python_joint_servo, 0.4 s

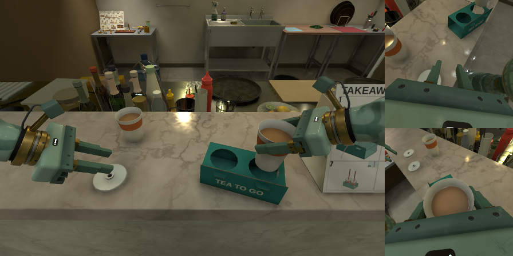R joints 78 73 -73 129 -104 49 -14, 442 -181 176, 46 65 -61, 82 -57 0, 86. L joints 52 77 -48 132 -100 59 -39, 393 199 147, 33 -66 -68, -93 -36 -11, 36. Torso joints 431. Base. Head 0 40. Camera 123 0 470, 77 0 -64, 0 -100 0
right.servo_j([1.363, 1.281, -1.276, 2.243, -1.818, 0.848, -0.240])
right.gripper.move(0.086)
left.servo_j([0.902, 1.348, -0.835, 2.308, -1.748, 1.025, -0.684])
left.gripper.move(0.036)
torso.move(0.431)
base.move(0.000, 0.000, 0.000)
head.move(0.002, 0.696)

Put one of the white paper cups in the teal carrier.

right.servo_j([1.297, 1.284, -1.302, 2.239, -1.856, 0.777, -0.234])
right.gripper.move(0.082)
left.servo_j([0.901, 1.349, -0.835, 2.309, -1.747, 1.023, -0.684])
